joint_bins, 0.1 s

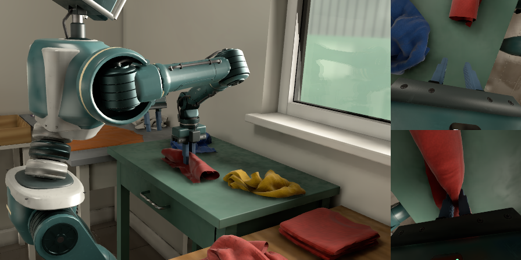R joints 100 6 -118 95 -84 62 -5, 413 21 851, 4 0 -100, 100 0 4, 11. L joints 110 66 -121 114 104 -64 -48, 405 259 912, 0 -26 -97, -100 -1 0, 36. Torso joints 377. Base. Camera -340 -1106 1291, 55 80 -24, 83 -56 4

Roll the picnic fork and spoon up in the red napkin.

131 128 129 131 127 129 131 21 128 128 128 128 128 128 128 84 128 128 128 128
